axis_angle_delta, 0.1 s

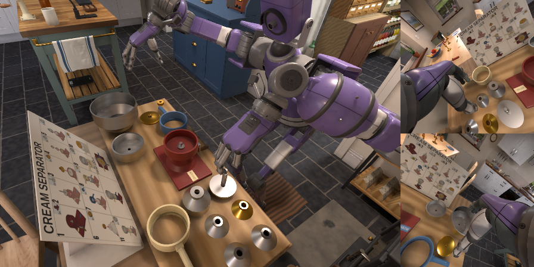R 542 -234 299, 1 0 -100, 100 -9 1, 96, tips 15 -12 123, 21 106 124, 4 106 125, -13 107 122. L 519 255 251, 0 1 -100, -99 -10 0, 60, tips 15 -8 124, 24 -82 126, 6 -85 125, -10 -40 66. Base. Camera 788 495 667, -41 -60 -69, -84 54 4

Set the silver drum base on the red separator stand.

right position: 0.0 0.0 0.0; thumb: 0.0 0.0 0.0; index: 0.0 0.0 0.0; middle: 0.0 0.0 0.0; ring: 0.0 0.0 0.0
left position: -1.3 -1.6 -2.5; rotation: -0.17 0.00 -0.99 2.9; gripper: 4.0; thumb: 0.0 -1.1 0.0; index: 0.0 1.2 0.0; middle: 0.0 1.2 0.0; ring: 0.0 0.1 0.1
base: 0.0 0.0 0.0
